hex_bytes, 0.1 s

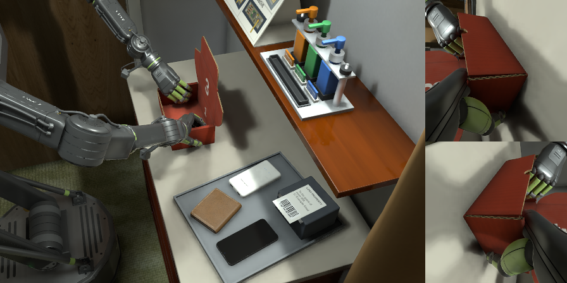R -33 960 918, 61 78 17, -29 2 96, 3, tips 15 36 123, 19 54 125, 4 55 124, -13 54 122, -27 54 109. L -88 958 1119, 65 74 17, -26 0 97, 5, tips 15 -37 123, 21 -57 124, 4 -58 124, -13 -58 121, -28 -58 109. Base. Camera 1781, 1 72 69, 100 -1 0

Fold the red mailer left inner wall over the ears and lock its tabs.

8138018288107D67F4FF08008008008008008008008008008008008008008008007E68057E88088167FEFFF7FF7EE7FE800800800800800800800800800800800800800800800
